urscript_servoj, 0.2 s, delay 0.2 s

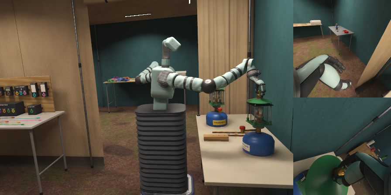R joints 72 45 -28 67 83 -149 138, 623 -372 359, -1 1 -100, 35 -94 -1, 21, tips 14 22 105, 18 56 105, 3 56 105. L joints -67 23 92 115 123 -86 74, -1 623 387, 64 -19 -74, -7 -98 19, 30, tips 13 -18 104, 18 -61 105, 3 -60 105. Torso joints 263. Base. Camera 199 -1804 638, -18 97 -18, 98 17 -7
servoj([1.2623, 0.7777, -0.4870, 1.1675, 1.4554, -2.6001, 2.4010]) # right
rq_move(187) # right
set_thumb([0.014, 0.022, 0.105]) # right
set_index([0.018, 0.056, 0.105]) # right
set_middle([0.003, 0.056, 0.105]) # right
servoj([-1.1616, 0.4080, 1.6114, 2.0120, 2.1530, -1.4964, 1.2887]) # left
rq_move(160) # left
set_thumb([0.013, -0.018, 0.104]) # left
set_index([0.018, -0.061, 0.105]) # left
set_middle([0.003, -0.060, 0.105]) # left
set_torso([0.263])
set_base([0.000, 0.000, 0.0000])

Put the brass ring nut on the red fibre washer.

servoj([1.0798, 0.9424, -0.3557, 1.3986, 1.3656, -1.9720, 1.3324]) # right
rq_move(165) # right
set_thumb([0.013, 0.019, 0.105]) # right
set_index([0.018, 0.060, 0.105]) # right
set_middle([0.003, 0.059, 0.105]) # right
servoj([-1.1612, 0.4091, 1.6105, 2.0117, 2.1517, -1.4961, 1.2894]) # left
rq_move(159) # left
set_index([0.018, -0.060, 0.105]) # left
set_middle([0.003, -0.061, 0.105]) # left
set_base([0.000, 0.000, 0.0004])
